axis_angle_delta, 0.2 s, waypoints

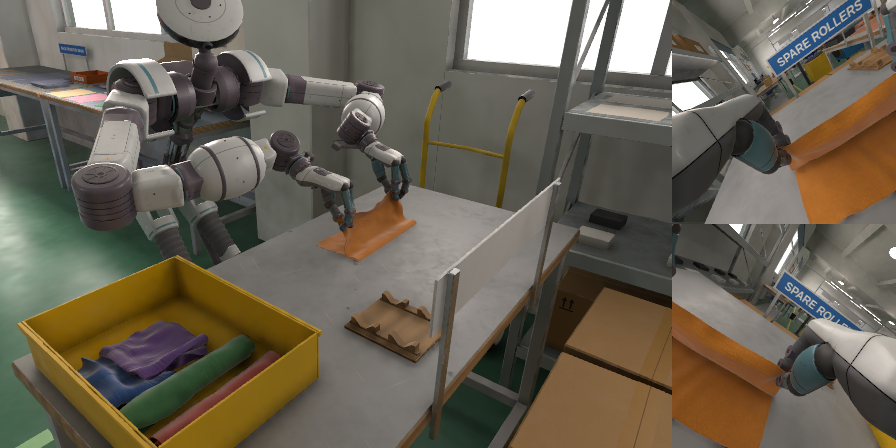R 731 -46 937, 36 2 -93, 93 8 36, 0, tips 22 49 153, 32 62 155, 6 59 153. L 723 210 937, 36 -2 -93, -93 5 -37, 0, tips 19 -47 153, 31 -60 154, 6 -59 154. Base. Camera 1429 -954 1465, -57 71 -42, 78 63 1

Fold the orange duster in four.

right position: -2.7 0.0 -2.7; rotation: 0.09 -1.00 0.00 5.9; thumb: 0.3 2.8 -1.2; index: -0.3 -1.9 -0.9; middle: 0.1 -0.6 -0.4
left position: -2.7 0.0 -2.7; rotation: -0.03 -1.00 0.00 5.7; thumb: 0.6 -3.0 -1.2; index: -0.3 1.9 -0.9; middle: 0.1 0.8 -0.5
base: 0.0 0.0 0.0
